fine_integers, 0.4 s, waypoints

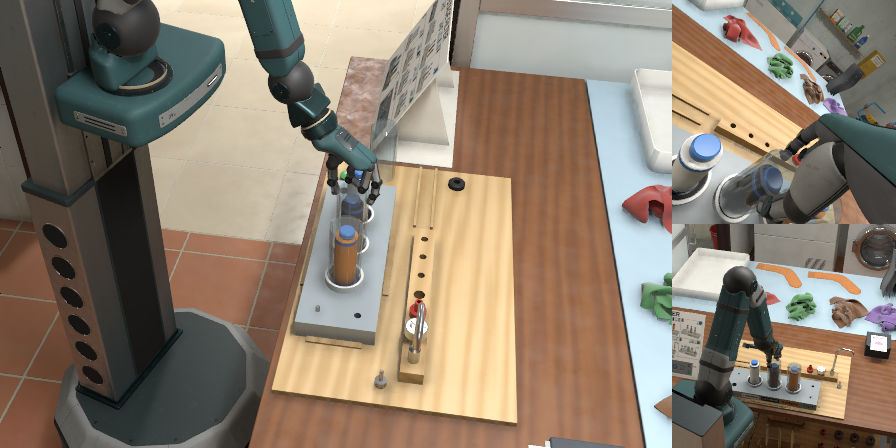R 490 26 181, 0 0 -100, 100 3 0, 33, tips 15 15 124, 16 81 126, 6 45 62. Base. Camera 923 -1009 1096, -31 68 -66, 90 43 3
49007,2590,18064,21908,22511,-27,3319,1485,1470,12425,1554,8095,12558,635,4483,6236,0,0,0

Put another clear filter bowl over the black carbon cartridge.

48970,2604,18032,21882,22529,-40,3785,66,1262,12426,2879,8253,12552,634,4479,6632,1,1,11
